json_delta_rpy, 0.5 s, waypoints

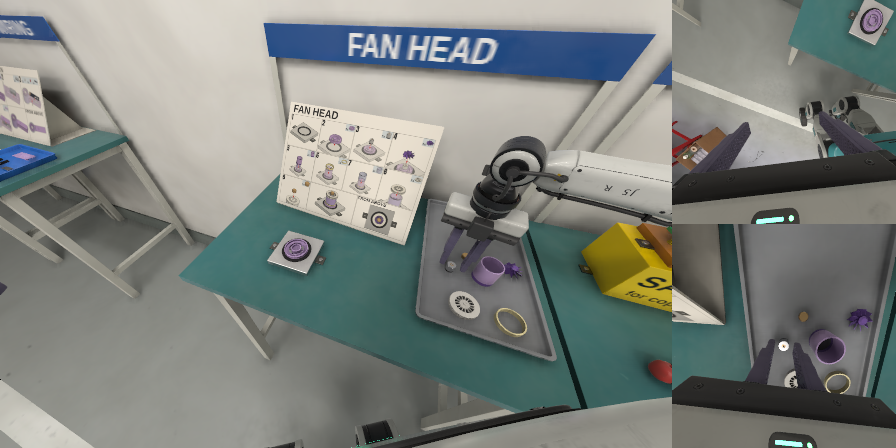R 407 -340 838, 0 0 -100, -64 -77 0, 34. L 304 356 1085, 0 0 -100, 0 -100 0, 128. Base. Head -10 45. Camera 150 -14 1271, 70 -12 -71, -17 -99 0

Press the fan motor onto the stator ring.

{"right": {"position": {"x": -0.3, "y": 0.2, "z": -11.4}, "rotation": {"roll": 0.0, "pitch": -0.1, "yaw": 0.0}, "grip": 0.00}, "left": {"position": {"x": 0.1, "y": -0.1, "z": 0.1}}}
